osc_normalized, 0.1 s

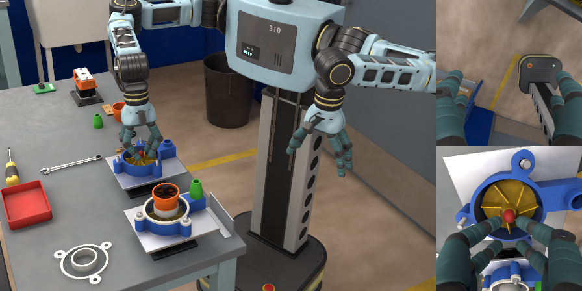R 537 -73 963, 8 15 -99, -87 49 1, 17, tips 18 -16 131, 19 16 131, -19 17 131, -19 -17 131. L 372 334 1045, 0 0 -100, 0 -100 0, 112, tips 19 66 131, 19 -66 131, -19 -66 131, -19 66 131. Base. Camera 1271 734 1682, -67 -51 -54, -62 78 3

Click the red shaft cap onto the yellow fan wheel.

[0.000, 0.000, 0.000, 0.000, 0.000, 0.000, 0.75, 0.000, 0.019, 0.000, 0.000, -0.012, 0.003, 0.000, -0.017, 0.003, 0.000, 0.019, 0.000, 0.000, 0.000, 0.000, 0.000, 0.000, 0.000, -1.00, 0.000, 0.000, 0.000, 0.000, 0.000, 0.000, 0.000, 0.000, 0.000, 0.000, 0.000, 0.000, 0.000, 0.000, 0.000]
